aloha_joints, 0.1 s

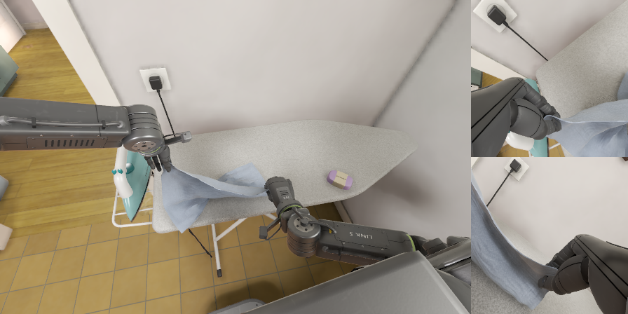R joints -3 54 -51 126 -43 -62 94, 414 -212 953, 53 -2 -84, 84 -12 53, 0, tips 12 31 105, 16 42 105, 3 39 106, -11 40 103, -23 40 92. L joints 103 21 -123 102 70 -58 92, 510 49 1047, -24 -1 -97, -97 -5 24, 0, tips 13 -31 105, 18 -43 106, 3 -38 105, -10 -38 102, -24 -40 92. Torso joints 870. Camera 125 -23 1533, 59 -18 -79, -29 -96 0
[1.805, 0.373, -2.144, 1.783, 1.229, -1.020, 1.602, 0.00, 0.013, -0.031, 0.105, 0.018, -0.043, 0.106, 0.003, -0.038, 0.105, -0.010, -0.038, 0.102, -0.024, -0.040, 0.092, -0.050, 0.935, -0.883, 2.196, -0.759, -1.088, 1.642, 0.00, 0.012, 0.031, 0.105, 0.016, 0.042, 0.105, 0.003, 0.039, 0.106, -0.011, 0.040, 0.103, -0.023, 0.040, 0.092, 0.870]

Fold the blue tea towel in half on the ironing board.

[1.860, 0.389, -2.090, 1.709, 1.382, -1.053, 1.430, 0.00, 0.014, -0.048, 0.099, 0.017, -0.032, 0.102, 0.004, -0.033, 0.103, -0.010, -0.039, 0.102, -0.023, -0.040, 0.092, 0.113, 1.004, -0.823, 2.267, -0.449, -1.119, 1.468, 0.00, 0.015, 0.051, 0.098, 0.016, 0.031, 0.102, 0.004, 0.035, 0.103, -0.010, 0.039, 0.102, -0.023, 0.040, 0.092, 0.870]
